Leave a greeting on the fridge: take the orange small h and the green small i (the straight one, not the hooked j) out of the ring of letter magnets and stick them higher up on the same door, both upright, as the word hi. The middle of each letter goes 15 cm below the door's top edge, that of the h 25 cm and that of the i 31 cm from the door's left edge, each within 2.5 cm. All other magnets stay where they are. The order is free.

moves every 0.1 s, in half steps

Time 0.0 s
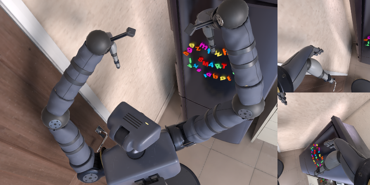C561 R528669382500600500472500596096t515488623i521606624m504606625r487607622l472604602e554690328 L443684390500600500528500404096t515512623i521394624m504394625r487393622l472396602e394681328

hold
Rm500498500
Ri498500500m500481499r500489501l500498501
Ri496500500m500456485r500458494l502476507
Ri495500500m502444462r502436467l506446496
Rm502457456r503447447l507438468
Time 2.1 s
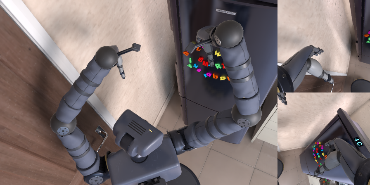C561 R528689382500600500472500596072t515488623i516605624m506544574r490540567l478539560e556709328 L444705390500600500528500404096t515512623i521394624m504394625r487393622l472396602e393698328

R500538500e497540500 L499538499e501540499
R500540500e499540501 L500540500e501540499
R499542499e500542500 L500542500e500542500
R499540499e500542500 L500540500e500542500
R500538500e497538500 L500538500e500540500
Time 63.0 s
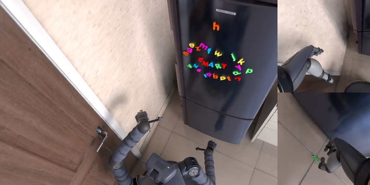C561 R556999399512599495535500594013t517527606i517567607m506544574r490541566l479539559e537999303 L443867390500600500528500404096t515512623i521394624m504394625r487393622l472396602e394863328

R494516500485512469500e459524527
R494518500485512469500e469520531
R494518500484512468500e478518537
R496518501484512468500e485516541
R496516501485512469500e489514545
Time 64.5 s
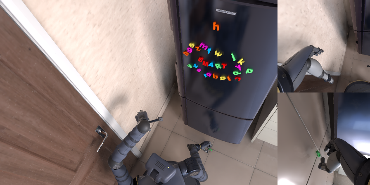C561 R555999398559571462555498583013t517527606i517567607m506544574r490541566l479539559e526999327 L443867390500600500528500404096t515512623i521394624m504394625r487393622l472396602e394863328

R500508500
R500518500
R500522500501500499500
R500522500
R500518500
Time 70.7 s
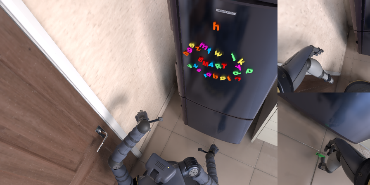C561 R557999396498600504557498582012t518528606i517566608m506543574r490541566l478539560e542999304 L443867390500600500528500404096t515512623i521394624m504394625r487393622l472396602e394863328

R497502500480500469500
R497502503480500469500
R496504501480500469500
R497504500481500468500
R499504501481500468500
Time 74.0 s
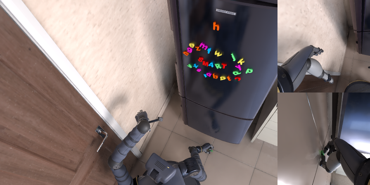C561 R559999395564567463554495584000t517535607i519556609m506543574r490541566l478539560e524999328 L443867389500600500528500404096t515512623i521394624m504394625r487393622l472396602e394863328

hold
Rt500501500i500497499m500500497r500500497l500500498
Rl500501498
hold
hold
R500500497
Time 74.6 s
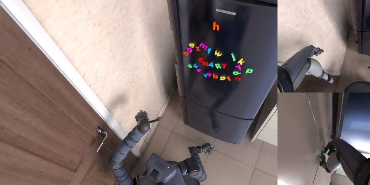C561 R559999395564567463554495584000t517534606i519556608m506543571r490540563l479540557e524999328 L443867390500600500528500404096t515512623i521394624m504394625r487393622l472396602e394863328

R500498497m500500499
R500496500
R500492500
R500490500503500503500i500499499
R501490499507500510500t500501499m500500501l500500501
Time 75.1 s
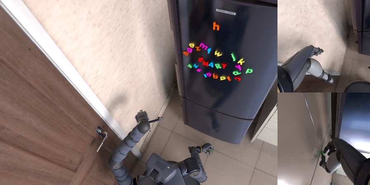C561 R558999395563569464554495584000t517534607i519555608m506543570r490540563l479540557e524999326 L443867390500600500528500404096t515512623i521394624m504394625r487393622l472396602e394863328

R503488500512500517500
R503488500513500521500r500500501
R503488500517500525500e528488463
R504488499520500528500e532484459
R501490499520500531500
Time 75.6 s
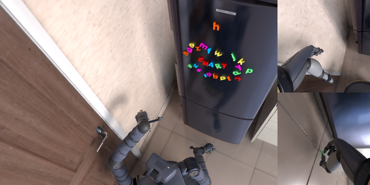C561 R558999395545586476555495583000t517534606i519556608m506543571r490540564l479540557e530999316 L444867390500600500528500404096t515512623i521394624m504394625r487393622l472396602e394863328

R501490499522500532500
R501492499522500532500
R503492497522500532500
R504494499522500532500
R504496499522500532500
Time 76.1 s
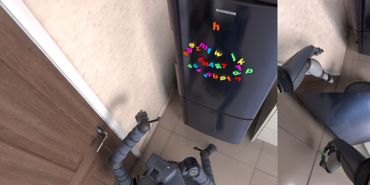C561 R558999395516599494557495582000t517534606i519556608m506543571r490540564l479540558e538999306 L443867390500600500528500404096t515512623i521394624m504394625r487393622l472396602e394863328

R501498499522500532500
R501498499522500532500
R501498499520500531500
R503498497520500531500
R504498499522500532500
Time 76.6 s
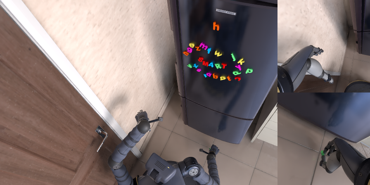C561 R557999396490599512558496581000t517534606i519556608m506543571r490540564l479540558e546999301 L443867390500600500528500404096t515512623i521394624m504394625r487393622l472396602e394863328

R501500499520500534500
R501500499520500534500
R501498499522500532500
R501498499522500532500
R501500499522500532500
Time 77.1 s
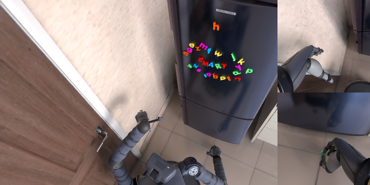C561 R556999396458585532559499581000t517534606i519556608m506543571r490540564l479540558e557999304 L443867390500600500528500404096t515512623i521394624m504394625r487393622l472396602e394863328

R501500499520500531500
R501500499520500531500
R501498499522500532500
R501498499522500532500
R500498500517498528500
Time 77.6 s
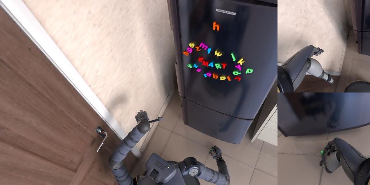C561 R556999396436561547559501580000t517534606i519556608m506543571r490540564l479540558e562999313 L444867390500600500528500404096t515512623i521394624m504394625r487393622l472396602e394863328

R500498500516498524500
R500498500514500520500
R497500500512500517500
R499498501507500513500
R500498500506500508500
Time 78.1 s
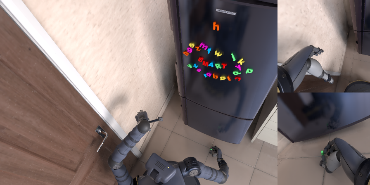C561 R556999397427545552559502581000t517534606i519556608m506543571r490540564l479540558e559999320 L443867390500600500528500404096t515512623i521394624m504394625r487393622l472396602e394863328

hold
hold
hold
R500502500504500507500
R500504500509500514500
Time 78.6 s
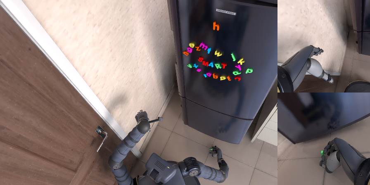C561 R556999397425540553559502581000t517534606i519556608m506543571r490540564l479540558e557999322 L443867390500600500528500404096t515512623i521394624m504394625r487393622l472396602e394863328

R500502500506500511500
Ri500499500
hold
Rt500499500i500501500
Rt500497500i500502499
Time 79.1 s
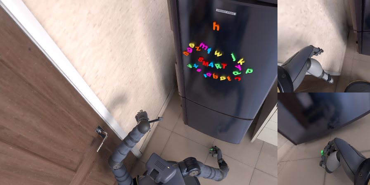C561 R556999397424537554559502581001t517534606i519556608m506543571r490540564l479540558e555999325 L444867390500600500528500404096t515512623i521394624m504394625r487393622l472396602e394863328

Rt500496501i500504499
Rt500495501i499505500
Rt500495501i499509500m500500501r500500501l500500501
Rt500497499m500500502r500500502
Rm500500502
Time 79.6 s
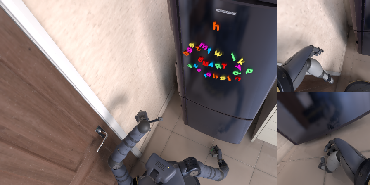C561 R556999397424537554559502581012t517527607i518566607m506543573r490540565l478540558e555999325 L443867390500600500528500404096t515512623i521394624m504394625r487393622l472396602e394863328

Rm500500502l500499501
hold
hold
hold
hold
R500500500500500497500
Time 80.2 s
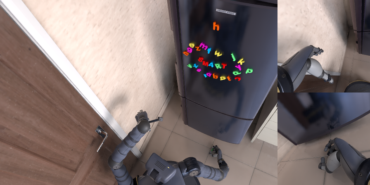C561 R556999397424537554559502581013t517527606i518567607m506543574r490540566l478539559e555999325 L443867390500600500528500404096t515512623i521394624m504394625r487393622l472396602e394863328

R500498500497500494500
R500496500494500489500
R500496500490500485500
R501494501486500478500
R501492501484498473500
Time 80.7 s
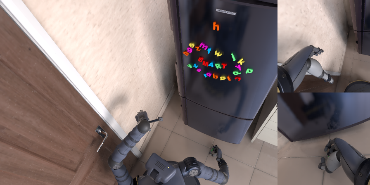C561 R556999397431552550559501581013t517527606i518567607m506543574r490540566l478539559e560999318 L444867390500600500528500404096t515512623i521394624m504394625r487393622l472396602e394863328

R503492500483498472500
R503494500481500471500
R503492500481500471500
R504494501481498471500
R504496501480498469500
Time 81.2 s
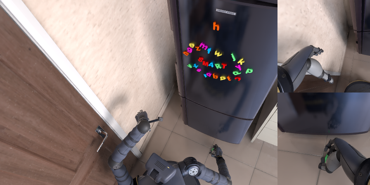C561 R558999397448577537557499582013t517527606i518567607m506543574r490540566l478539559e564995309 L443867390500600500528500404096t515512623i521394624m504394625r487393622l472396602e394863328

R504496501480500469500
R506496503481500471500
R507498501481498471500
R507498501483498469500
R506498503483500469500e467524488
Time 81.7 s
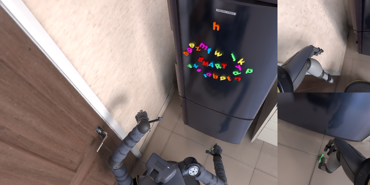C561 R560999396473594522556497583013t517527606i518567607m506543574r490540566l478539559e558998302 L443867390500600500528500404096t515512623i521394624m504394625r487393622l472396602e394863328

R504498501481500471500
R506496503483500472500
R506496503484500473500
R503498503486500478500
R501500501488500483500
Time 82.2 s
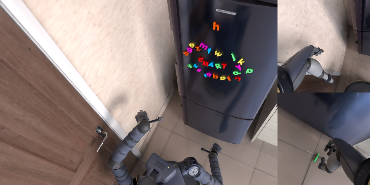C561 R562999396495600508555496583013t517527606i518567607m506543574r490540566l478539559e551999302 L443867390500600500528500404096t515512623i521394624m504394625r487393622l472396602e394863328

R500500500493500487500
R500498500494498492500
R501498501497498494500
R500500500497500497500
hold
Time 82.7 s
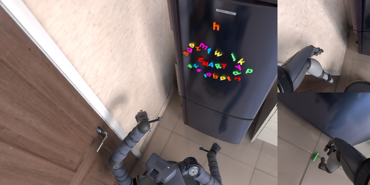C561 R563999396502600503554496584013t517527606i518567607m506543574r490540566l478539559e550999303 L444867390500600500528500404096t515512623i521394624m504394625r487393622l472396602e394863328

R500500500500500500500
hold
Rt499495500i499504500
R499502501500502500500t498489501i498513501
R497506500500506500500t498487504i498513504
R496512501499512501500t499490504
